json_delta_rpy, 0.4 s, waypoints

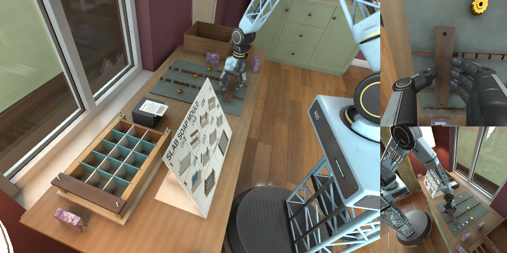R 404 -504 52, 1 -1 -100, 98 -21 1, 26, tips 0 -26 176, 30 24 178, 0 24 178, -30 24 178. Base. Camera 549 500 726, 4 -70 -72, -99 -12 6

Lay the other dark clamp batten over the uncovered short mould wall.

{"arm": {"position": {"x": 0.4, "y": -0.1, "z": -3.8}, "rotation": {"roll": -0.1, "pitch": 0.0, "yaw": 0.0}, "thumb": {"thumb_x": 0.0, "thumb_y": -1.0, "thumb_z": -0.2}, "index": {"index_x": 0.0, "index_y": -0.2, "index_z": 0.2}, "middle": {"middle_x": 0.0, "middle_y": -0.2, "middle_z": 0.2}, "ring": {"ring_x": 0.0, "ring_y": -0.1, "ring_z": 0.2}}}
